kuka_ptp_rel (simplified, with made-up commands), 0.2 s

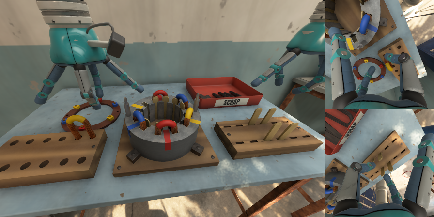R joints 70 70 -71 109 -91 83 46, 436 -310 1003, 0 0 -100, -99 -13 0, 30, tips 0 -22 123, 96 0 109, 0 21 123, -94 0 110. L joints 85 49 -84 115 -91 78 -80, 385 139 996, 0 0 -100, -96 -29 0, 34, tips 0 23 123, 93 0 112, 0 -24 123, -96 0 109. Torso joints 517. Base. Head 0 36. Camera 164 0 1127, 81 0 -58, 0 -100 0

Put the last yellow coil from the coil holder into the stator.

R: GRIP(29.6)
L: PTP_REL {A1 -2.15, A2 5.34, A3 -0.50, A4 2.50, A5 -1.21, A6 -1.12, A7 -8.94}
L: GRIP(33.9)
